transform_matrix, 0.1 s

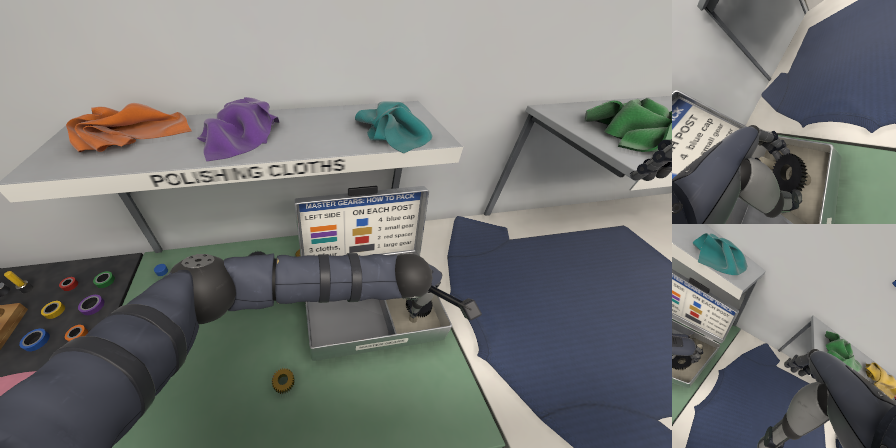R 428 -435 448, 0 0 -100, 100 0 0, 96, tips 15 -12 123, 21 106 124, 4 106 125, -13 107 122, -28 104 102. L 497 -190 100, 0 0 -100, -81 59 0, 50, tips 15 -13 125, 24 -78 125, 6 -79 126, -10 -43 56, -22 -41 51. Head 0 43. Camera 133 0 678, 73 0 -68, 0 -100 0
right matrix: 0.001 1.000 -0.001 0.428 1.000 -0.001 0.001 -0.435 0.001 -0.001 -1.000 0.448; gripper: 0.096; thumb: 0.015 -0.012 0.123; index: 0.021 0.106 0.124; middle: 0.004 0.106 0.125; ring: -0.013 0.107 0.122; little: -0.028 0.104 0.102
left matrix: -0.592 -0.806 0.000 0.497 -0.806 0.592 0.003 -0.190 -0.002 0.002 -1.000 0.100; gripper: 0.050; thumb: 0.015 -0.013 0.125; index: 0.024 -0.078 0.125; middle: 0.006 -0.079 0.126; ring: -0.010 -0.043 0.056; little: -0.022 -0.041 0.051
head: 0.000 0.750

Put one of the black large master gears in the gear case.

right matrix: 0.001 1.000 0.000 0.428 1.000 -0.001 0.001 -0.435 0.001 0.000 -1.000 0.448
left matrix: -0.592 -0.806 0.000 0.497 -0.806 0.592 0.002 -0.191 -0.002 0.001 -1.000 0.096; gripper: 0.035; thumb: 0.016 -0.035 0.121; index: 0.023 -0.068 0.124; middle: 0.006 -0.068 0.123; ring: -0.010 -0.043 0.055; little: -0.021 -0.041 0.051
